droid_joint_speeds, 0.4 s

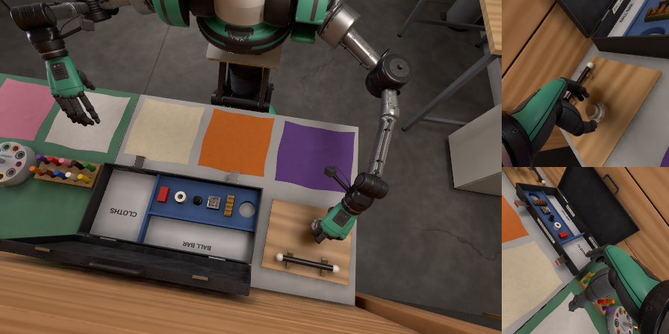R joints 5 72 33 119 88 -87 -2, 423 -370 1060, 0 0 -100, 91 42 0, 96, tips 15 -12 123, 21 106 124, 4 106 125, -13 107 122, -28 104 102. L joints 79 58 -74 71 94 -51 -22, 632 352 876, 0 0 -100, -87 49 0, 52, tips 15 -13 124, 24 -80 125, 6 -80 125, -10 -40 66, -21 -39 60. Torso joints 233. Base. Camera 774 134 1687, -35 -4 -94, -16 99 1

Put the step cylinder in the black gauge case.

[0.00, 0.00, 0.00, 0.00, 0.00, 0.00, 0.00, 0.00, 0.000, 0.000, 0.000, 0.000, 0.000, 0.000, 0.000, 0.000, 0.000, 0.000, 0.000, 0.000, 0.000, 0.000, 0.000, -0.04, -0.02, 0.00, -0.03, -0.01, 0.04, -0.02, 0.46, 0.000, 0.000, 0.000, 0.000, 0.000, 0.000, 0.000, 0.000, 0.000, 0.000, 0.000, 0.000, 0.000, 0.000, 0.000, 0.000, 0.000, 0.000, 0.000]
